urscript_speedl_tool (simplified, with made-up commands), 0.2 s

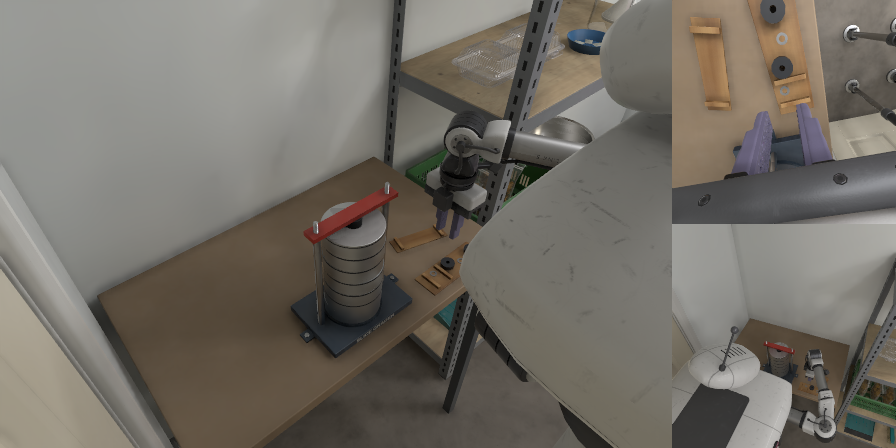R 221 673 708, 0 100 -1, 63 -1 -78, 25. Base. Camera 809, -1 68 73, 100 2 0

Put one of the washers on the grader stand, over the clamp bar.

speedl(in_tool([-0.044, -0.009, 0.219, 0.00, 0.00, 0.00]), a=5)
rq_move(197)
set_base([0.000, 0.000, 0.00])
